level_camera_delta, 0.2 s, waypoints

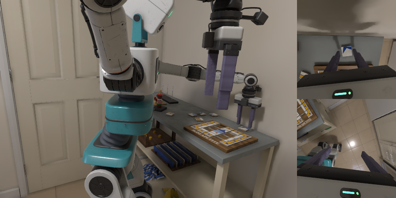R 178 114 475, 0 100 0, -9 0 -100, 128. L 566 395 1001, 7 100 5, 61 0 -79, 54. Base. Camera 433, 1 26 97, 100 -4 0

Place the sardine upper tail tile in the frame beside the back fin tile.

R501500500 L501511500500501500500 B500500500
